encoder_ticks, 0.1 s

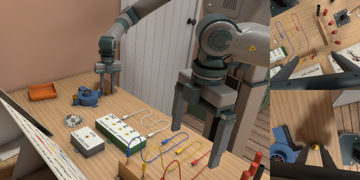R joints 40 43 -68 97 54 -80 -34, 528 -276 815, 0 0 -100, -99 12 0, 40. L joints 50 57 -48 99 70 -99 33, 579 428 1036, 0 0 -100, 0 100 0, 128. Torso joints 887. Base. Camera 915 746 1396, -42 -78 -46, -89 45 5
2504,2539,1273,3148,2659,1141,1667,40,2614,2695,1499,3180,2849,919,2426,128,887,0,0,2048

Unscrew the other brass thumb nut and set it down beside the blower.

2502,2542,1297,3168,2662,1113,1763,40,2614,2695,1500,3180,2849,919,2426,128,887,0,0,2048
